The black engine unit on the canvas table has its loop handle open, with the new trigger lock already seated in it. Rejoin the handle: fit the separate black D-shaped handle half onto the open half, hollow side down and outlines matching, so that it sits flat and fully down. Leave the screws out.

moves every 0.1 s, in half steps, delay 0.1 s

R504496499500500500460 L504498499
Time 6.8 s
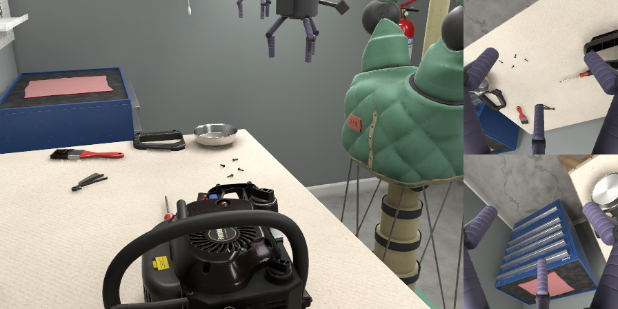C521 R523530664500600500528500404102e605442648 L537540505500600500528500404102e617445498

R494502494501500502500
R478512486501502504500
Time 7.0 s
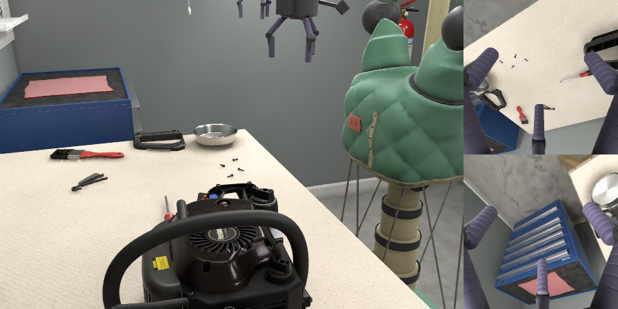C521 R523530664500600500528500404102e605442648 L537540505500600500528500404102e617445498

R454530471500502506500
R428548457500502506500
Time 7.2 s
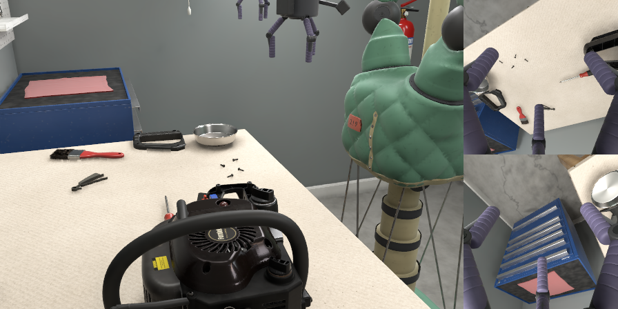C521 R521531663499600500527500404092e604442648 L537540505500600500528500404102e617445498

R412564445501502508500
R403572438501504508500
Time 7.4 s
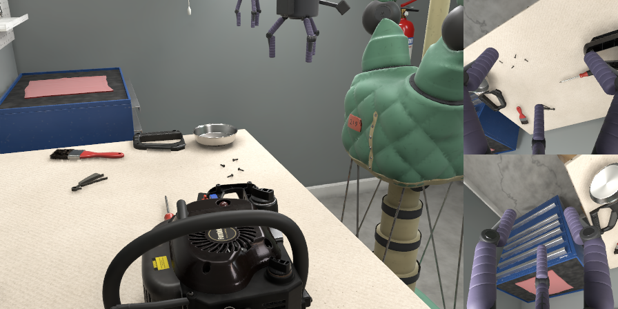C521 R514536659497600500527501404062e600444649 L537540505500600500528500404102e617445498

R400576435501504510500 L502496499
R399576433501504510500
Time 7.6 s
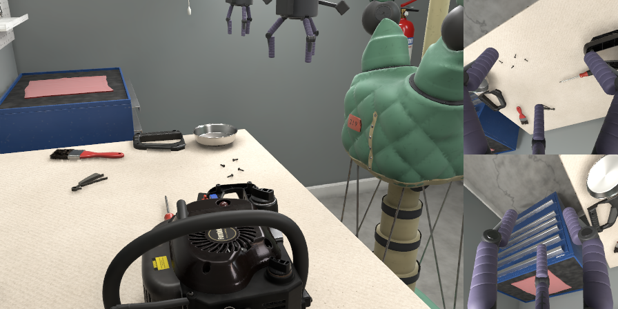C521 R506542654496600501525502403062e592447649 L537540505500600500528500404102e617445498

R401576432501502510500
R402576434501502508500
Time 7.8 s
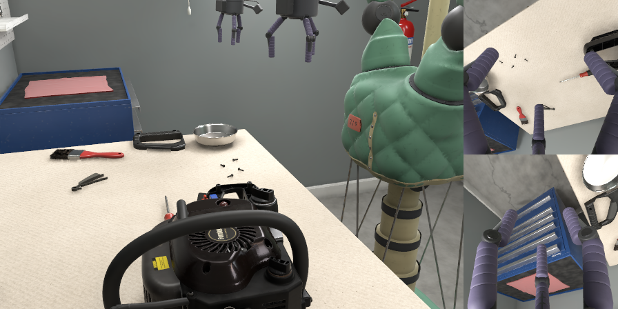C521 R497549649493600501524503403062e583450648 L537540505500600500528500404102e617445498

R402578434501502508500
R402580434501504508500
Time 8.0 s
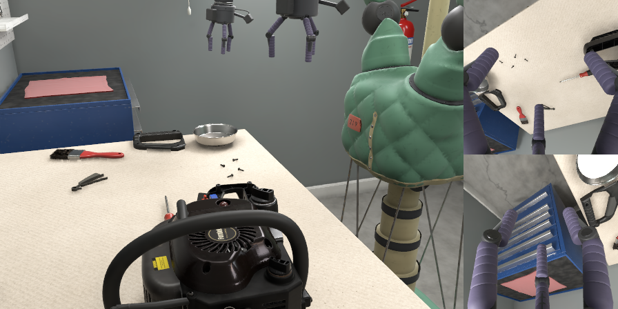C521 R489555643491600501524503403062e575454647 L537540505500600500528500404102e618445498

R402580434501504508500
R402580436499502511500
